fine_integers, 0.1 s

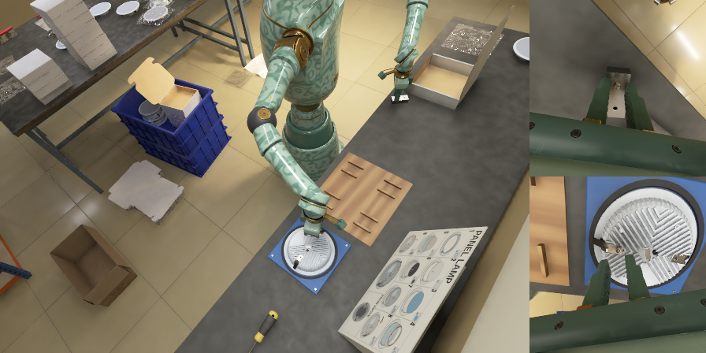R 313 -716 98, 0 -1 -100, 11 -99 1, 20. L 419 44 32, 1 -1 -100, -25 97 -1, 20. Base. Camera 478 -1096 1087, -35 43 -83, 89 41 -17
31261,-71582,9774,31315,1764,-12,2007,41892,4425,3204,-4027,31078,-153,1998,0,0,0

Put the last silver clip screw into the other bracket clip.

31271,-71570,9766,31314,1763,-17,2007,41867,4485,3063,-4028,31070,-155,1974,7,19,0
